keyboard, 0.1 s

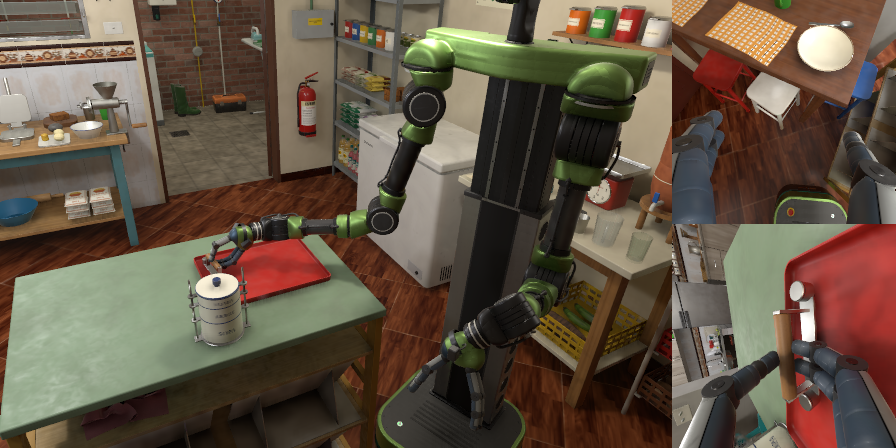R -372 876 1331, -76 58 -31, 48 81 33, 11, tips 0 -12 144, 12 16 146, -12 16 146. L 241 813 713, -34 82 -46, -75 6 66, 126, tips 0 75 145, 12 -74 147, -12 -74 147. Base. Camera 1814, 1 48 88, 100 -2 0

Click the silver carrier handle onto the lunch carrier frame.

R> r9 x11
